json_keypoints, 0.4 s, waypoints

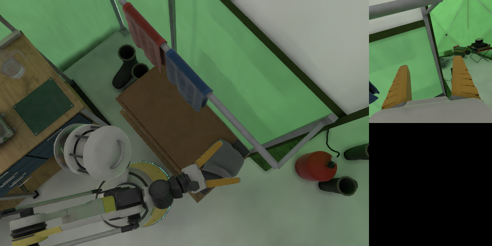R 455 192 1332, 87 48 -14, 48 -88 -7, 111. Camera 291 115 2287, 0 20 -98, 100 6 1
{"arm": {"points": [350.9, 134.3, 1348.9, 423.8, 249.2, 1336.9, 485.9, 134.6, 1328.0]}}

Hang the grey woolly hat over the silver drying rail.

{"arm": {"points": [354.9, 180.3, 1175.6, 459.2, 266.1, 1196.6, 485.4, 144.2, 1157.3]}}
